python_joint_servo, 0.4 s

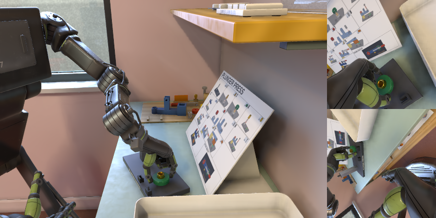R joints 15 32 -10 76 -80 93 -121, 402 -178 102, -37 91 17, 34 30 -89, 96, tips 15 -12 123, 21 106 124, 4 106 125, -13 107 122, -28 104 102. L joints 54 4 -69 65 14 -95 100, 567 54 38, 0 0 -100, -69 -72 0, 30, tips 15 -16 124, 15 -79 125, 6 -43 74, -10 -40 66, -21 -39 59. Torso joints 461. Base. Camera 859 -511 504, -41 84 -37, 90 43 -3
right.servo_j([0.269, 0.562, -0.182, 1.328, -1.399, 1.627, -2.118])
right.gripper.move(0.096)
right.move_thumb(0.015, -0.012, 0.123)
right.move_index(0.021, 0.106, 0.124)
right.move_middle(0.004, 0.106, 0.125)
right.move_ring(-0.013, 0.107, 0.122)
right.move_little(-0.028, 0.104, 0.102)
left.servo_j([0.936, 0.063, -1.209, 1.127, 0.241, -1.659, 1.746])
left.gripper.move(0.030)
left.move_thumb(0.015, -0.016, 0.124)
left.move_index(0.015, -0.079, 0.125)
left.move_middle(0.006, -0.043, 0.074)
left.move_ring(-0.010, -0.040, 0.066)
left.move_little(-0.021, -0.039, 0.059)
torso.move(0.461)
base.move(0.000, 0.000, 0.000)

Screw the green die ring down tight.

left.servo_j([0.926, 0.172, -1.246, 1.271, 0.268, -1.520, 1.547])
left.gripper.move(0.014)
left.move_thumb(0.016, -0.028, 0.122)
left.move_index(0.016, -0.066, 0.124)
left.move_middle(0.006, -0.043, 0.071)
left.move_ring(-0.010, -0.040, 0.063)
left.move_little(-0.020, -0.039, 0.056)
